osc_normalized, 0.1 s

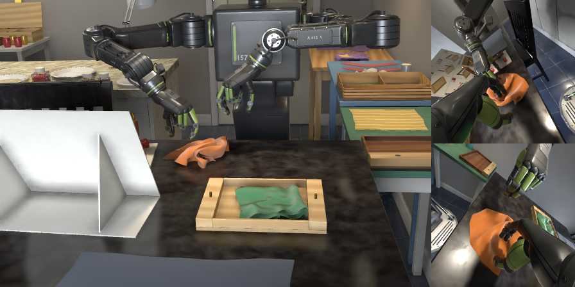R 417 -199 973, 0 1 -100, 16 99 1, 43, tips 15 18 124, 23 76 125, 6 76 125, -10 40 66, -21 39 60. L 371 -39 1033, 1 0 -100, -19 98 0, 44, tips 15 -17 124, 23 -76 125, 6 -76 125, -10 -40 66, -21 -39 60. Base. Camera 1834 127 1482, -92 -15 -35, -14 99 -4

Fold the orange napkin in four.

[0.006, -0.004, -0.053, 0.000, 0.000, 0.000, 0.10, 0.000, 0.000, 0.000, 0.000, 0.000, 0.000, 0.000, 0.000, 0.000, 0.000, 0.000, 0.000, 0.000, 0.000, 0.000, 0.000, 0.000, 0.000, 0.000, 0.000, 0.000, 0.08, 0.000, 0.000, 0.000, 0.000, 0.000, 0.000, 0.000, 0.000, 0.000, 0.000, 0.000, 0.000, 0.000, 0.000, 0.000, 0.000, 0.000, 0.000]
